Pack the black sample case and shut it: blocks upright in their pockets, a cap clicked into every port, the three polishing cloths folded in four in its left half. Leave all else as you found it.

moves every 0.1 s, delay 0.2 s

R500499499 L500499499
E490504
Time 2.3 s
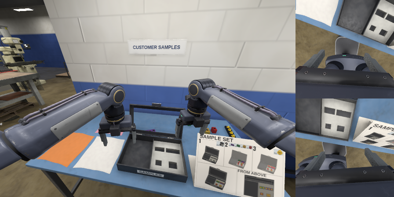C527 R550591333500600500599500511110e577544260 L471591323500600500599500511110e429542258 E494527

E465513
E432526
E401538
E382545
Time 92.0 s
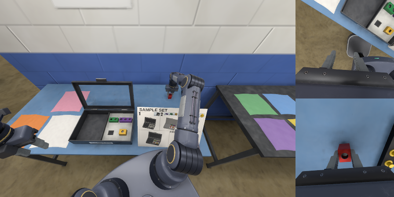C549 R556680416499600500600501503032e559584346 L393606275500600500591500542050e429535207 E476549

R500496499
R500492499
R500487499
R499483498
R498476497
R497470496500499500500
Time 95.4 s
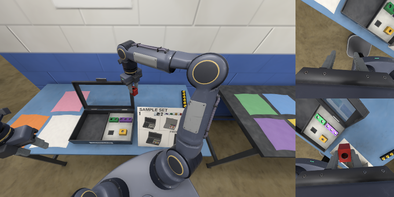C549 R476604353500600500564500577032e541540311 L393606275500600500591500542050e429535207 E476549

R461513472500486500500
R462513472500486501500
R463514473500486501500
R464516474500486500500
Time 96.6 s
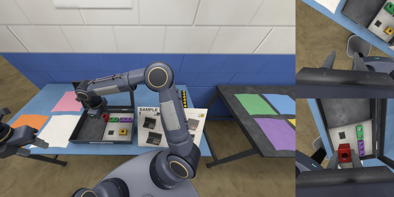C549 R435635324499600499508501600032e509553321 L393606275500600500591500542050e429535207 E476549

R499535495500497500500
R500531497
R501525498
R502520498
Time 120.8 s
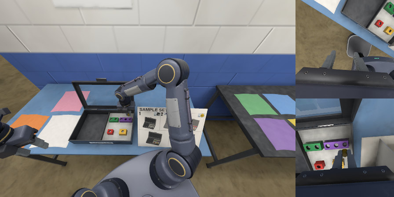C549 R466656347500600500600500498012e523549322 L393606275500600500591500542050e429535207 E476549

R501502499
R501505499
R501509500
R501511500
R501514500
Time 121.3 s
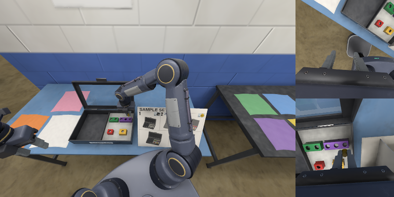C549 R466657347500600500600500498012e522550323 L393606275500600500591500542050e429535207 E476549

R501515500
R501515500
R502513499
R501510499
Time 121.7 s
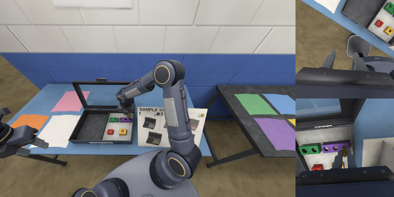C549 R466664347500600500600500498012e519553325 L393606275500600500591500542050e429535207 E476549

R501506500
hold
hold
hold
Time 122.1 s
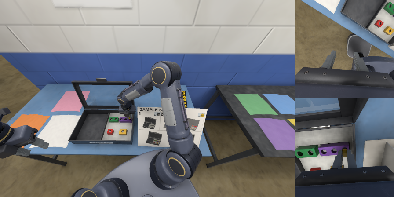C549 R466668347500600500600500498012e518554326 L393606275500600500591500542050e429535207 E476549

R500500499
hold
R501501499
R501502499
R501503499
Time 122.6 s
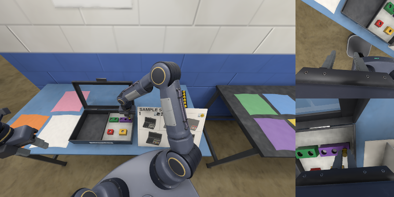C549 R466668347500600500600500498012e518554326 L393606275500600500591500542050e429535207 E476549

R501502499
R501502499
R501503499
R501503499
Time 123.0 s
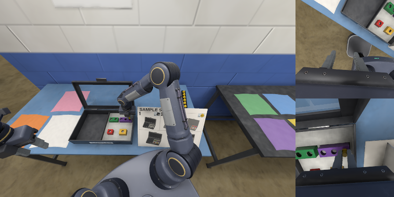C549 R466669347500600500600500498012e517555326 L393606275500600500591500542050e429535207 E476549

R501503499
R501502499
R501502500
R501503500
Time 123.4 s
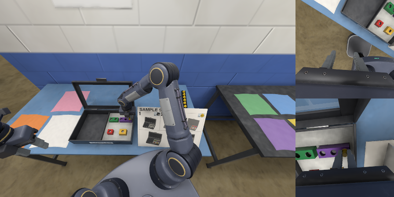C549 R466671347500600500600500498012e517555327 L393606275500600500591500542050e429535207 E476549

R501503500
R501502499
R501503499
R501505499
R501506499
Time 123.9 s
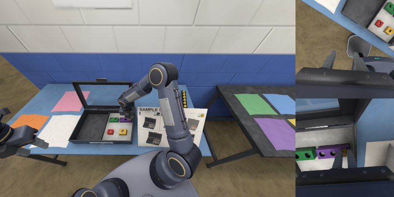C549 R466672347500600500600500498012e516556327 L393606275500600500591500542050e429535207 E476549

R501506500
R501508500
R501509500
R501510500
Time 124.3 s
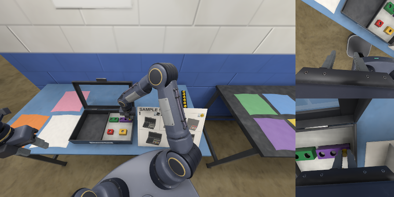C549 R466672347500600500600500498012e516556328 L393606276500600500591500542050e429535208 E476549

R500500500
R501500500
hold
hold
hold
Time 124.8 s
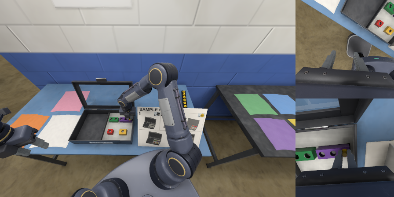C549 R466672347500600500600500498012e516556327 L393606275500600500591500542050e429535207 E476549

hold
hold
R501499499
hold
R501498499
R501497499
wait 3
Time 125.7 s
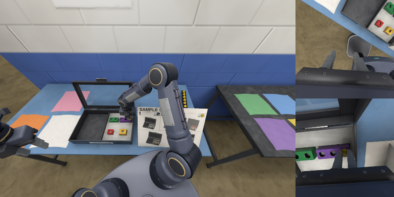C549 R466672347500600500600500498012e516556327 L393606275500600500591500542050e429535207 E476549

R500499500500500501510
R500499500500500501508
R501499499
R501498499
R501496499
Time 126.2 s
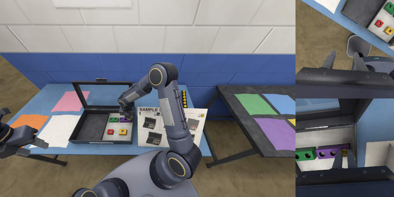C549 R466672347500600500600500498012e516556327 L393606275500600500591500542050e429535207 E476549

R501493499
R501489499
R500485499500500500508
R497478500
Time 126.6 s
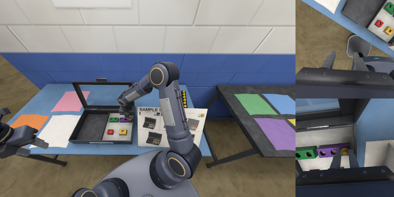C549 R466669347499600500600501498020e518554326 L393606275500600500591500542050e429535207 E476549

R495470500
R492464499
R490460499
R490456500
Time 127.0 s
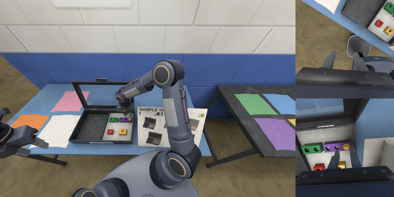C549 R464657347499600500600501498028e521550322 L393606275500600500591500542050e429535207 E476549

R492454500
R495451501
R500451502
R509457503
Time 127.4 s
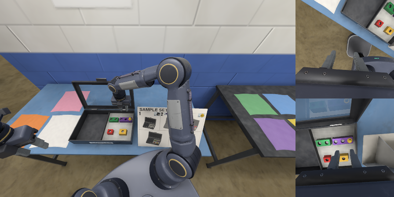C549 R460637347499600500600501498028e524545316 L393606275500600500591500542050e429535207 E476549

R516462505
R526468509500501499500
R534473512500502499500
R541478514500502500500
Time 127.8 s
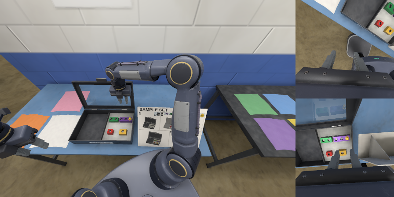C549 R466620350500600500600500497028e532541312 L393606275500600500591500542050e429535207 E476549

R545482515500502500500
R546485515500502500500
R545487515500502500500
R546491515500502499500
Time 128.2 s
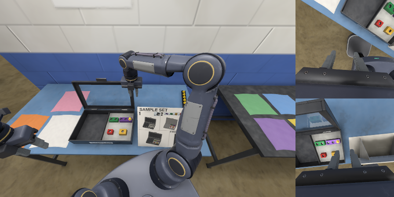C549 R484612357499600500600501494028e543538307 L393606275500600500591500542050e429535207 E476549

R546497516500502499500
R545503516
R547507516500502500500
R546510515
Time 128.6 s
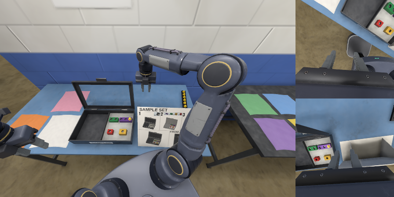C549 R504611364500600500600500492028e551537303 L393606275500600500591500542050e429535207 E476549

R546511515
R546511515501501500500
R546511515
R546511515500502500500
